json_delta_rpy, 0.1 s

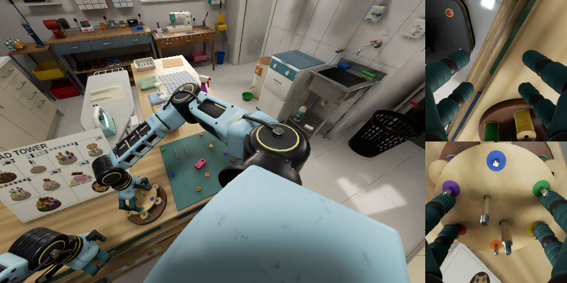R 448 -83 97, 0 0 -100, -41 91 0, 79, tips 18 -46 131, 19 49 132, -19 49 131, -19 -49 131. L 424 108 77, -1 0 -100, 99 -14 0, 48, tips 19 32 131, 19 -32 131, -19 -32 131, -19 32 131. Base. Head -60 50. Camera 94 -66 684, 32 -55 -77, -86 -51 0

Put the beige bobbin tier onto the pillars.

{"right": {"grip": 0.57, "thumb": {"thumb_x": 0.2, "thumb_y": -1.7, "thumb_z": 1.1}, "index": {"index_x": 0.0, "index_y": 2.0, "index_z": 0.4}, "middle": {"middle_x": 0.0, "middle_y": 2.1, "middle_z": 0.5}, "ring": {"ring_x": 0.0, "ring_y": -1.7, "ring_z": 0.4}}}
